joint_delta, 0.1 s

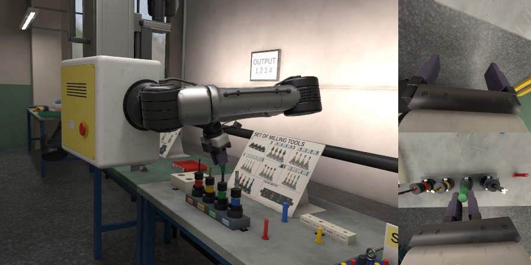R joints 97 25 -105 133 65 -84 111, 392 -57 208, 38 0 -93, 0 -100 0, 15. L joints -20 53 12 144 59 -110 38, 257 369 118, 0 0 -100, 0 -100 0, 94. Torso joints 351. Base. Camera -395 -918 458, 62 78 -13, 78 -62 4

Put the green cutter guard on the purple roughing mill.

R479497485495471504505494 B500500500
